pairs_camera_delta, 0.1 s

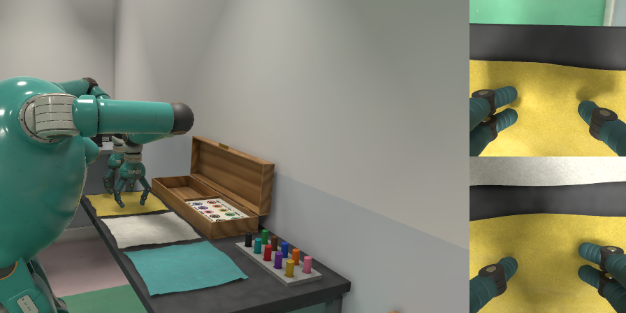R -364 160 1515, -7 98 20, -88 3 -47, 56, tips 0 -37 146, 12 36 146, -12 36 146. L -446 128 1664, -7 98 19, 89 -3 46, 56, tips 0 37 145, 12 -36 146, -12 -36 146. Base. Camera 508, 6 -98 -19

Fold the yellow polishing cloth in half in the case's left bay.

R: position x=+0 y=+8 z=+1 rotation rx=+0.1 ry=+0.1 rz=+0.0 grip=+1 thumb thumb_x=+0 thumb_y=+0 thumb_z=+0 index index_x=+0 index_y=+0 index_z=+0 middle middle_x=+0 middle_y=+0 middle_z=+0 | L: position x=-1 y=+8 z=+1 rotation rx=+0.0 ry=+0.0 rz=-0.1 grip=-1 thumb thumb_x=+0 thumb_y=+0 thumb_z=+0 index index_x=+0 index_y=+0 index_z=+0 middle middle_x=+0 middle_y=+0 middle_z=+0 | base forward=+0 left=+0 turn_left=+0.0
